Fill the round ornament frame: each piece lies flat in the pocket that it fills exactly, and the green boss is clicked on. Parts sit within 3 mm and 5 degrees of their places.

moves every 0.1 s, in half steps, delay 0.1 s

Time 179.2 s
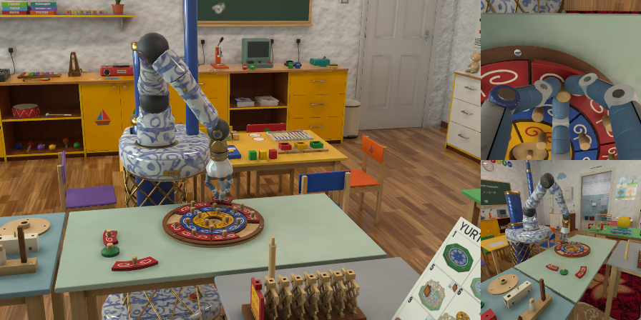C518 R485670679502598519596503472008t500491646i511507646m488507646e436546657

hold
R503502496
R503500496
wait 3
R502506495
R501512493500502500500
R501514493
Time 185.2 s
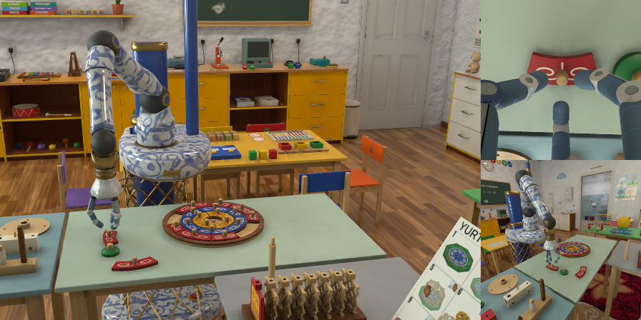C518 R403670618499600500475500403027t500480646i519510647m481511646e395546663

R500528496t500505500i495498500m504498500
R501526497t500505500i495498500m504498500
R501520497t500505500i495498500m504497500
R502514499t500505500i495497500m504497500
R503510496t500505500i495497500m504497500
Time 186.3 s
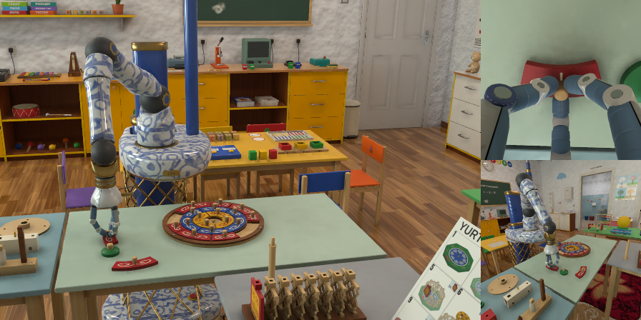C518 R403676617500600500475500403008t500489646i510506646m488506646e395550660

R501494497i484491490
R501482497
R508468502500502500500
R521456509500506500500
R541452523500510500500
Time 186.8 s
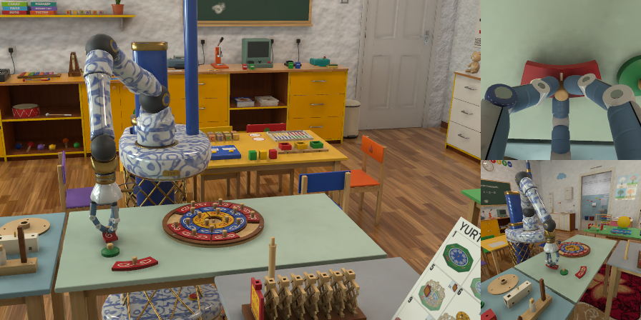C518 R404671618500600500474500404008t500489646i510506646m488506646e397544664

R567460542502514499500
R591476559502520499500
R605492569500524500500
R613500574501526502500
R617502577503528505500e591456539
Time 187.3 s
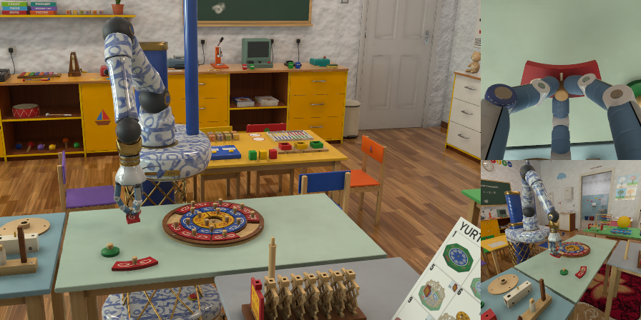C518 R425663633500600499458499409008t500489646i510506646m488506646e415532670

R608504570503526510500
R590508557502520515500
R568516540503514517500
R542526522503508517500
R520530507502504515500
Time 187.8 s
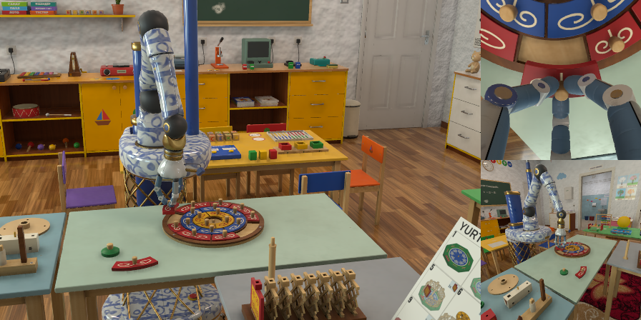C518 R449665649488599501442494419008t500489646i510506646m488506646e439532672

R507528501502502512500
R503520498502500508500
R503512496
hold
hold
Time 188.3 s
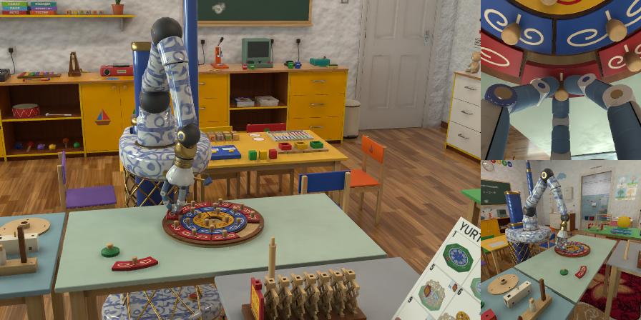C518 R449670650480598503442491419008t500489646i510506646m488506646e445535669

hold
R503512498497500499500
R503522501496498500500
R504518500
R507510496499500498500
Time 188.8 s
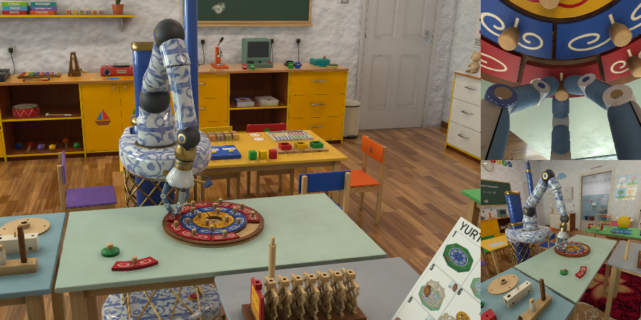C518 R450673650480598501442489419008t500489646i510506646m488506646e447537669

R505506497498500492500
R501506497498500485500
R496508497498500476500
R492512498498500471500
R494508497497500479500
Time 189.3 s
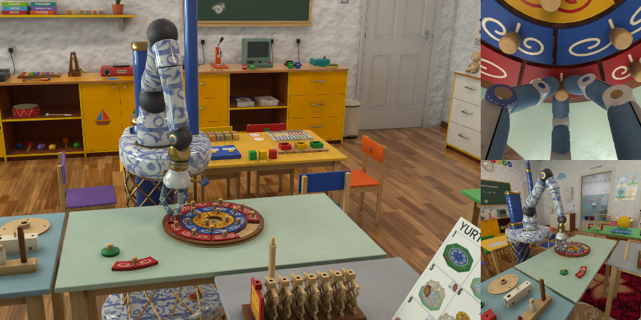C518 R449674650497600499441497419008t500489646i510506646m488507646e438536666

hold
hold
hold
hold
hold
hold
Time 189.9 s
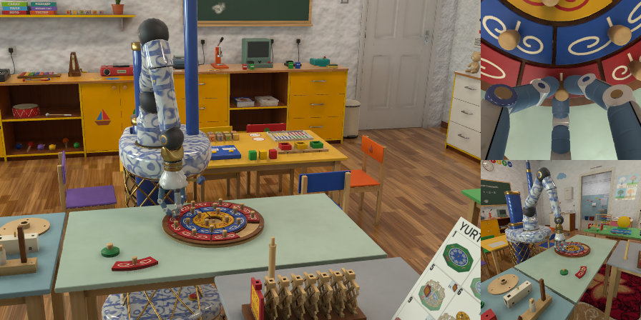C518 R449674650501600498441499419010t500488646i511506647m488507646e435536666

R501504497
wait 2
R501502497t500508496i488494493m512493493
Rt500503499i496498498m504498498
Rt500499500i501500500m499500500
R503502496t500499500i501501500m499501500
Rt500498500i501501500m499501500
Rt500498500i502501500m498501500
Rt500497500i503502500m497502500
Rt500497500m498501500
R501496497t500496500i503502500m497501500
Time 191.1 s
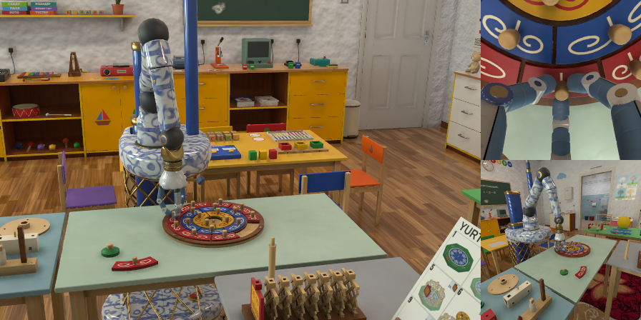C518 R449674650501600498441499419018t500484646i515509647m484509646e435536666

R501482497t500492500i506503500m494503500
R502470495501496502500m495503500
R500464488503492501500t500495500i504502500
R496470472503482501500
R489486449503462501500
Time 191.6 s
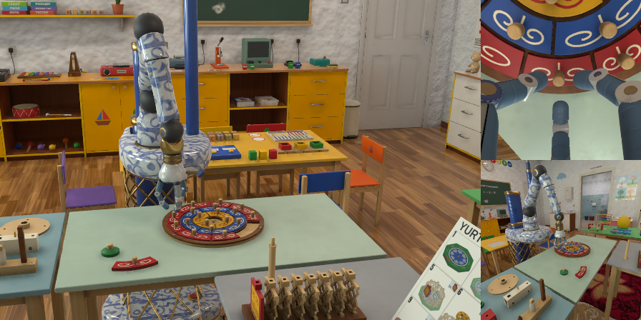C518 R448666648500600499447499415031t500476646i520512647m479512646e428532670

R486500423503442501500e441508489
R478504400500424500500e431522479
R474504384500412500500e427530477
R474504379500408500500e430538477
R474504377499406498500
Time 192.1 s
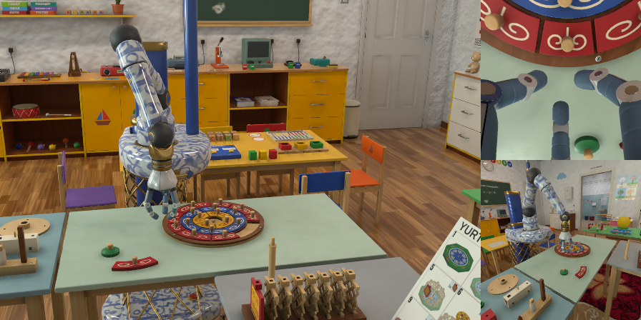C518 R442666622500600501514501401032t500476646i521512647m479512646e410544659

R473504378499406498500
R473504378497406499500
R473506375497406499500
R475508379497408499500
R479512390496418500500
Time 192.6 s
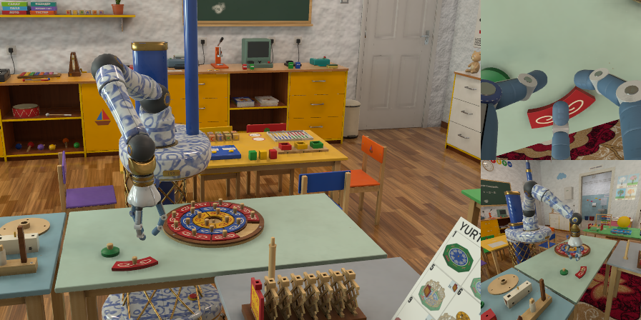C518 R433666590501600502585500447032t500476646i521512647m479512646e401567649

R486514409497434502500
R491514434497454502500
R497512458498472501500
R502506478498488501500
hold
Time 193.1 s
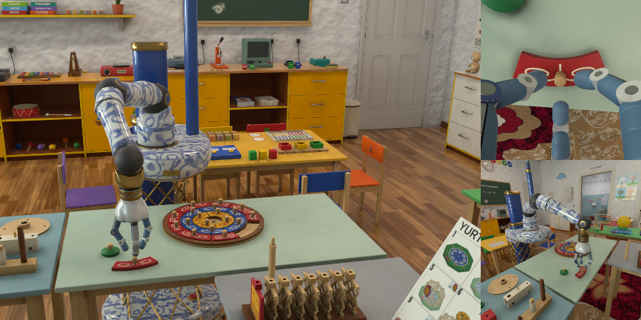C518 R430669577500600501598500482032t500476646i521512647m479512646e405580644

hold
hold
hold
hold
R506502490
hold
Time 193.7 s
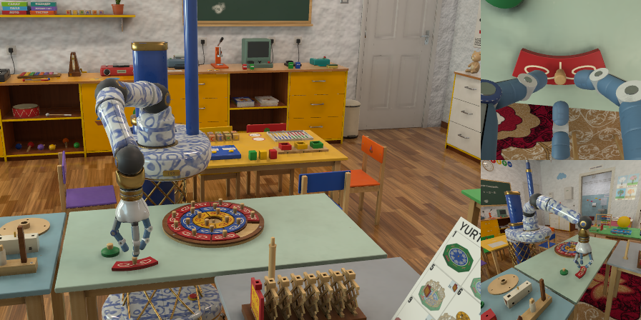C518 R430669576500600500598500481032t500476646i521512647m479512646e405580644

hold
hold
R503512494t500504500i496498500m504498500
R502522492t500505500i495497500
R502528492m504498500e475484512
